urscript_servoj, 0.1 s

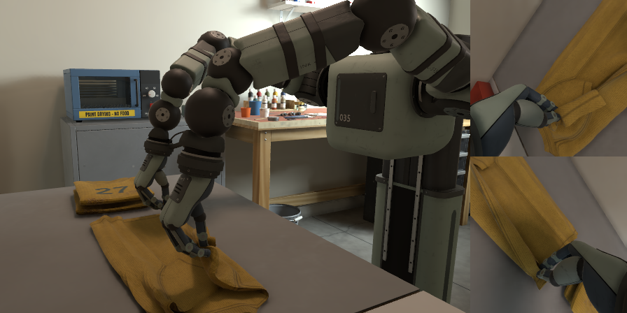R joints 114 25 49 87 54 -12 -28, 534 -181 34, -41 0 -91, 91 0 -41, 0, tips 13 31 105, 17 43 106, 7 43 105, -10 38 103. L joints 114 9 43 66 51 -28 -28, 587 129 65, -43 1 -91, -91 1 43, 0, tips 13 -33 105, 19 -44 106, 6 -42 106, -10 -39 102. Torso joints 667. Base. Camera 818 638 310, -49 -85 -19, -87 50 1
servoj([1.9855, 0.4442, 0.8506, 1.5239, 0.9394, -0.2025, -0.4866]) # right
rq_move(255) # right
set_thumb([0.013, 0.031, 0.105]) # right
set_index([0.017, 0.043, 0.106]) # right
set_middle([0.007, 0.043, 0.105]) # right
set_ring([-0.010, 0.038, 0.103]) # right
servoj([1.9876, 0.1489, 0.7458, 1.1604, 0.8882, -0.4820, -0.4861]) # left
rq_move(255) # left
set_thumb([0.013, -0.033, 0.105]) # left
set_index([0.019, -0.044, 0.106]) # left
set_middle([0.006, -0.042, 0.106]) # left
set_ring([-0.010, -0.039, 0.102]) # left
set_torso([0.667])
set_base([0.000, 0.000, 0.0000])

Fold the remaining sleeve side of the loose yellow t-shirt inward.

servoj([1.9655, 0.4160, 0.8429, 1.4593, 0.9466, -0.2625, -0.5124]) # right
set_thumb([0.017, 0.064, 0.087]) # right
set_index([0.016, 0.024, 0.096]) # right
set_middle([0.004, 0.034, 0.100]) # right
set_ring([-0.010, 0.038, 0.102]) # right
servoj([1.9276, 0.0908, 0.7021, 1.0273, 0.8783, -0.5566, -0.5228]) # left
rq_move(254) # left
set_thumb([0.017, -0.066, 0.088]) # left
set_index([0.016, -0.025, 0.097]) # left
set_middle([0.004, -0.031, 0.100]) # left
set_base([0.000, 0.000, -0.0002])
